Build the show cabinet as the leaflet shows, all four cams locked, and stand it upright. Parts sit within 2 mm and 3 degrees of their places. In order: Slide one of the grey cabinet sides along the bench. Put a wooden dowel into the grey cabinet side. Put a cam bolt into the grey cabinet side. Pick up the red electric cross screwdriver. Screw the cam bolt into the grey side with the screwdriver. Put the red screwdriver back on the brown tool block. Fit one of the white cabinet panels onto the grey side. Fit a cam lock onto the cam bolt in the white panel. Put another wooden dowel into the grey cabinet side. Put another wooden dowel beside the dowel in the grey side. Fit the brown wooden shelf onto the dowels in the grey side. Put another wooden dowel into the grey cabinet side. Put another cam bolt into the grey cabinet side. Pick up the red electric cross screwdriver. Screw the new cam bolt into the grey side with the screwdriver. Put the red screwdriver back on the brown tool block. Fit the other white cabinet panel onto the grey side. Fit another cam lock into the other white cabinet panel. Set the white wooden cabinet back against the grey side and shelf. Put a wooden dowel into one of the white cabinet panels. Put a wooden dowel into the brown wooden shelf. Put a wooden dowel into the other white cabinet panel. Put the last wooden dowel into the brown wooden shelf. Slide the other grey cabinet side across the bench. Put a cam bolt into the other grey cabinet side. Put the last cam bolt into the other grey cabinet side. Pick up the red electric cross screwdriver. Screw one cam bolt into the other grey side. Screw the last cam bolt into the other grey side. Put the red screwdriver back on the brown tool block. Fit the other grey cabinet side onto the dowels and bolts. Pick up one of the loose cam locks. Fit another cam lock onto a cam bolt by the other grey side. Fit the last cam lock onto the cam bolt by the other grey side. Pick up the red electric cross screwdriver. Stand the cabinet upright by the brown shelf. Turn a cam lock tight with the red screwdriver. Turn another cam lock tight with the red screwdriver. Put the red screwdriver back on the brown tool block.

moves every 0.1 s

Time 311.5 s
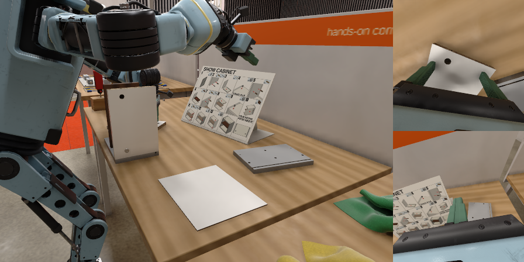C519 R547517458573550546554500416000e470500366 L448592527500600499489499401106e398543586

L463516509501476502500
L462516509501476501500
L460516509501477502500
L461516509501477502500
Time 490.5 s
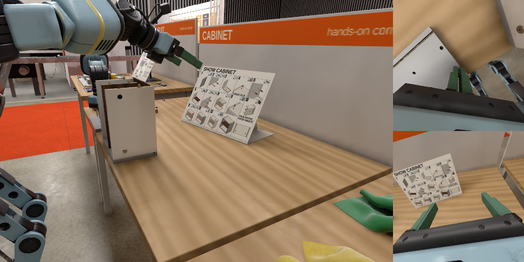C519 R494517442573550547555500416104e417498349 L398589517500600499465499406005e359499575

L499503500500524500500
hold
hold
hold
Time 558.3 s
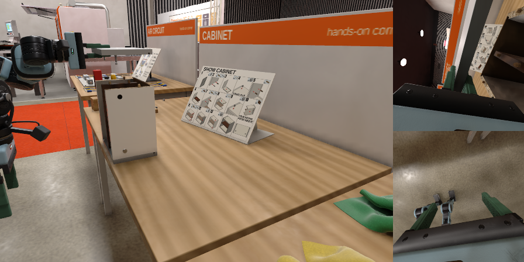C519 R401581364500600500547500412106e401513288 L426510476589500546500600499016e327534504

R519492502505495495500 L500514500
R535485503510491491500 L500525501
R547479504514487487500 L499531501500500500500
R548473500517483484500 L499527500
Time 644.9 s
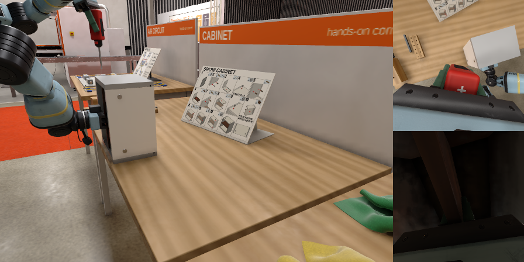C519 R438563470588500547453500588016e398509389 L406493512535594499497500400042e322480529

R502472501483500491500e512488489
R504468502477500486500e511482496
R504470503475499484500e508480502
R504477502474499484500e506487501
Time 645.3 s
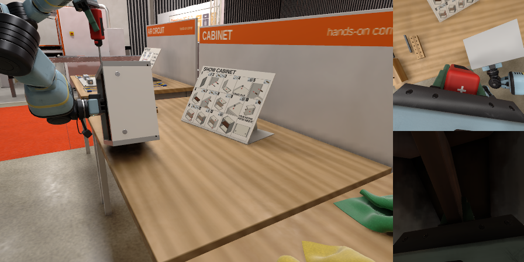C519 R438555470588502547455532583016e403502387 L406493512535594499497500400042e322480529

R503484502474500485500e503492501
R502495501474500486500e500501502
R502497502474499485500e498502503
R503503501474500485500e495507503
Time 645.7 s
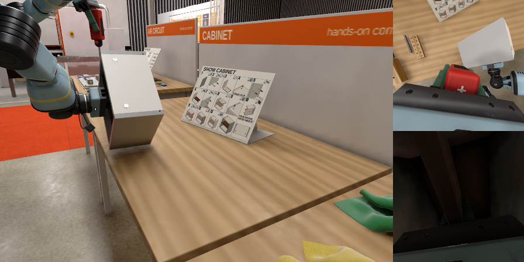C519 R440551471588502547468576557016e404500387 L406493512535594499497500400042e322480529

R502509501474500485500e493513503
R501516501474499486500e491518503
R501520500474499486500e489520503 L500499498
R501522500476500486500e485519507 L505499489
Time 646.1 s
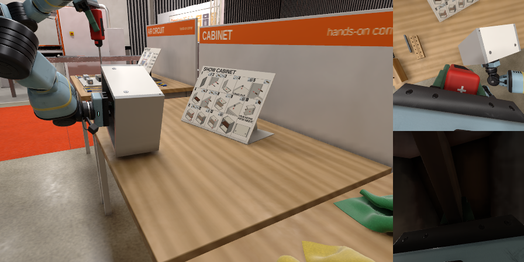C519 R442557472588502547484596525016e400507388 L406493512535594499497500400042e322480529

R501523500480500489500e484520509 L512501477
R500518500489500493500e486518505 L520501464
R499512499496500497500e490515502 L525500456
R498506498e494510501 L527501451
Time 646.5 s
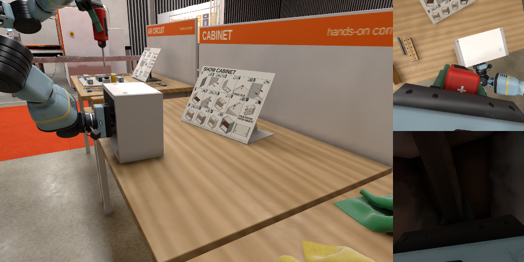C519 R442567473589502546498600499016e394514390 L413494501535594499497500400042e332479521

R499502498501500499500e496505502 L527501451
R499500499e498503502 L527501452
Re500502501 L527502452
L528501452
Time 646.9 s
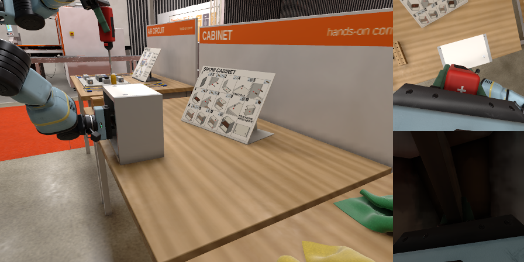C519 R442568472589501546499600499016e393515390 L426495480534594499497500400042e345476507

L528500452
L528501452
L527501453
L524503457
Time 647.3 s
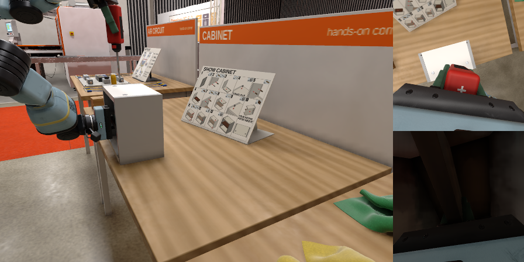C519 R442568472589501546499600499016e393515390 L439496460534594499497500400042e355471487

L520506465
L512511479
L504512492
L500507500
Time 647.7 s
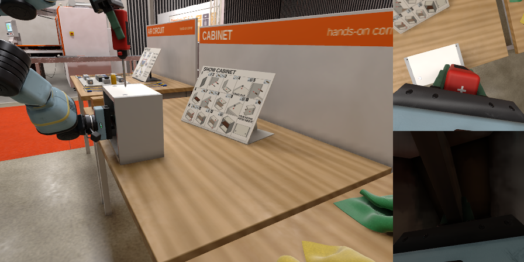C519 R442568472589501546499600499016e393515390 L446501447535594499497500400042e358471475

hold
hold
L499498500
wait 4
L499497499
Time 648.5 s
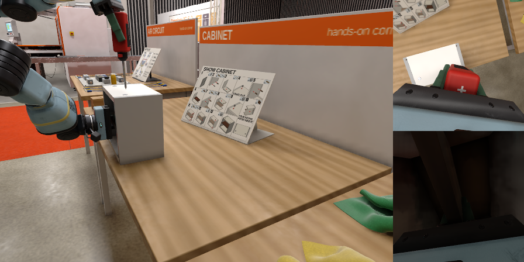C519 R442568472589501546499600499016e393515390 L446502448535594499497500400042e358471475

hold
hold
hold
L499505497499501501500
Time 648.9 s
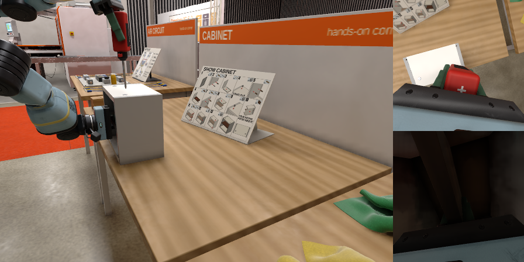C519 R442568472589501546499600499016e393515390 L446501447535594499497500400042e358471475

L499510494499501502500
L499508495
hold
hold
hold
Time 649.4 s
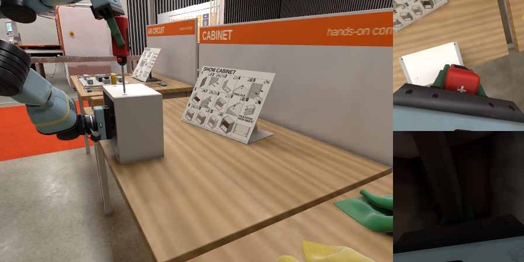C519 R442568472589501546499600499016e393515390 L446505446533594498496499400042e358472474

L499503500500499499500
L500507500
L500510500
L500513500
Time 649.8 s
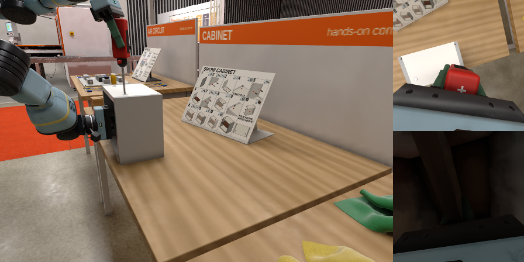C519 R442568472589501546499600499016e393515390 L446506446534594499497499400041e358474474

L500514500
L501517501
hold
hold
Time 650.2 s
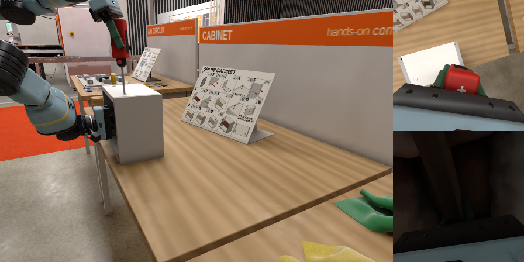C519 R442568472588501547500600500016e392515390 L445506446535594499497500400042e358474474

hold
hold
hold
L502508500500502501500
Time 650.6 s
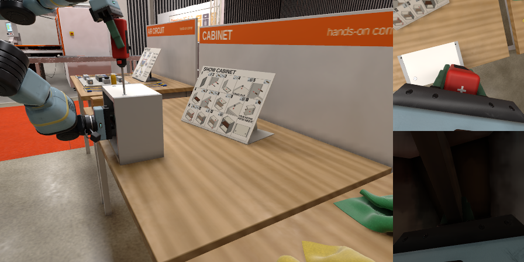C519 R442568472589501547500600500016e392515390 L445506446535594499499499400042e358474474

L502499500
L501489500e501490501
L500481500
L499481500
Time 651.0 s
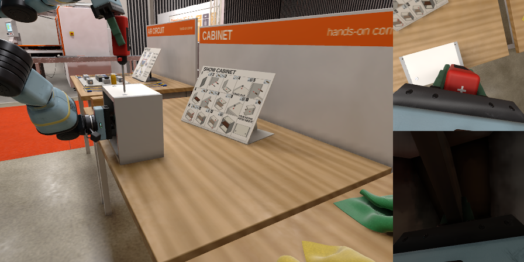C519 R442568472589501546499600499016e394515390 L446503446533594499497500400042e358471474

hold
hold
hold
hold
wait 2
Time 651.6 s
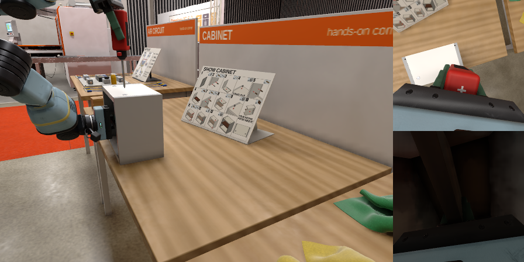C519 R442568472589501546499600499016e393515390 L446501446534594499497500400042e358470474

hold
L499502500
hold
hold
hold
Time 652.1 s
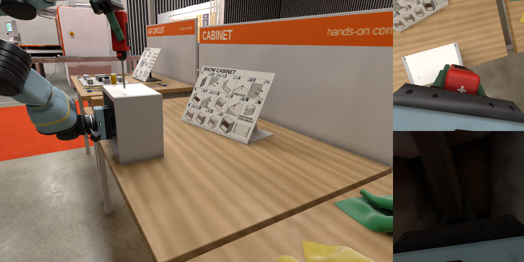C519 R442568472589501546499600499016e393515390 L446501446534594499497500400042e358470474

L497500505
L493500513
L486500526
L481501536500500500500
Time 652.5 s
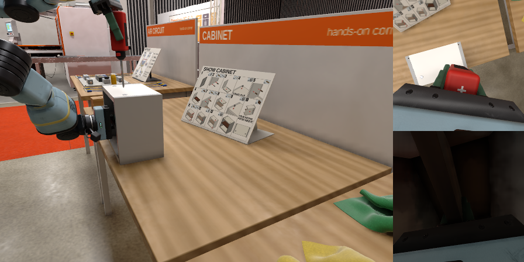C519 R442568472589501546499600499016e393515390 L444501450534594499497500400042e357473481

L478501542
L477500543500500500500
L477499543e480509542
L477500543500500500500e478507539
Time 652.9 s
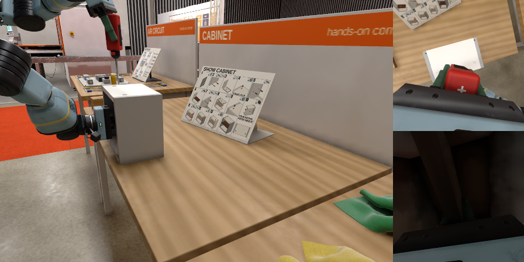C519 R442568472589501546499600499016e393515390 L434501470535594499497500400042e349478500

L478500542e478507535
L480500538e479506529
L485501528500500500500
L491499517
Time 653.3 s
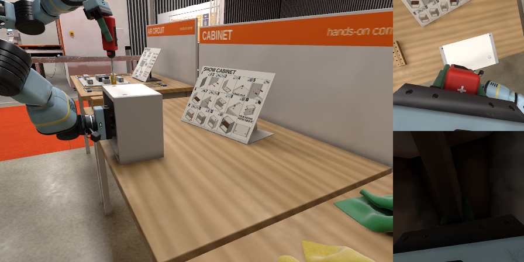C519 R442568472589501546499600499016e393515390 L426502485535594499497500400042e340481512

L496500507
hold
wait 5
L499498499
hold
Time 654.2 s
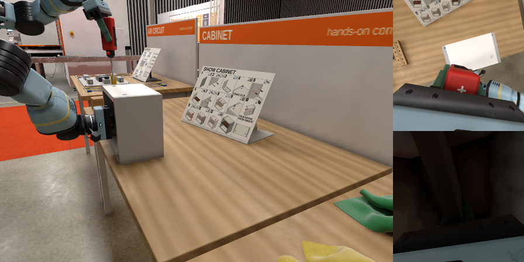C519 R442568472589501546499600499016e393515390 L425502487535594499497500400042e339481513

hold
hold
L502504498500500501500
L504509497500500502500
L503507497
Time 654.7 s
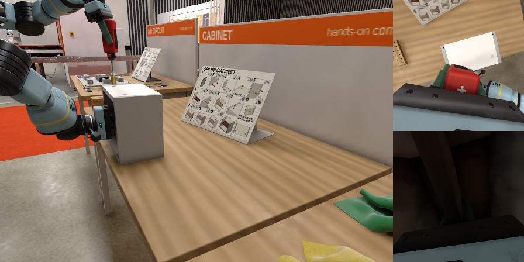C519 R442568472589501546499600499016e393515390 L426505486533594499497500400042e340482512

hold
hold
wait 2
L499503500499500500500
L499507500
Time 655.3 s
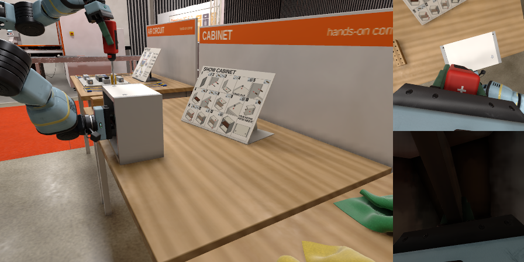C519 R442568472589501546499600499016e393515390 L426505486533594499497500400042e340482512

L499510500
L499513499
L500515499
L500516500
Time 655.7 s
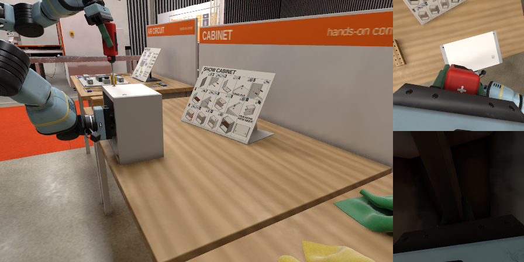C519 R442568472589501546499600499016e393515390 L426506486534594499497500400042e340483512

L501517500
hold
L501517500
hold
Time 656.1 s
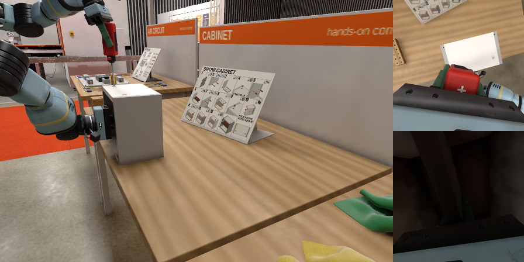C519 R442568472589501546499600499016e392516390 L426506486534594499499500400042e340483512

hold
hold
L501508500
L501499500
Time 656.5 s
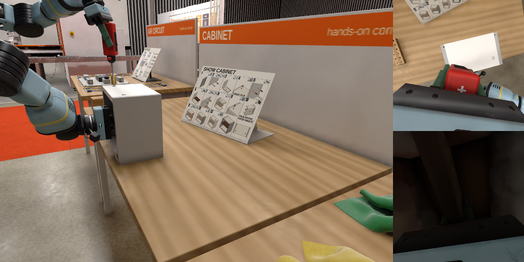C519 R442568472589501545499600499016e393516390 L426506486534594499500500400042e340483512

L501489499
L500480499
L499481499
hold
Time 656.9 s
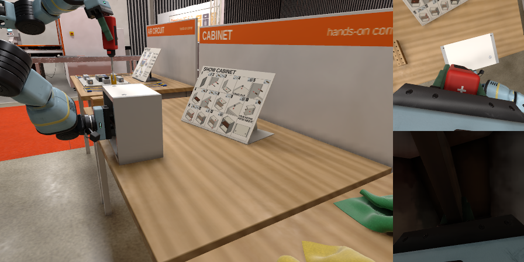C519 R442568472589501546499600499016e393515390 L426501486533594498497499400042e341480511

hold
hold
hold
L500500500
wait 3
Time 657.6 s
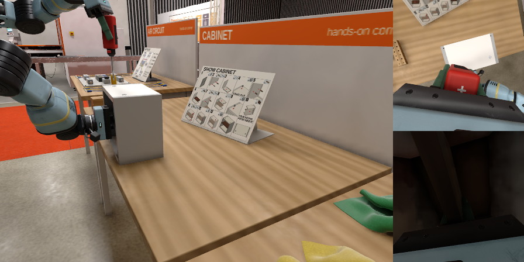C519 R442568472589501546499600499016e393515390 L426501486534594498497499400042e341480511

hold
L499501500
L499502501
hold
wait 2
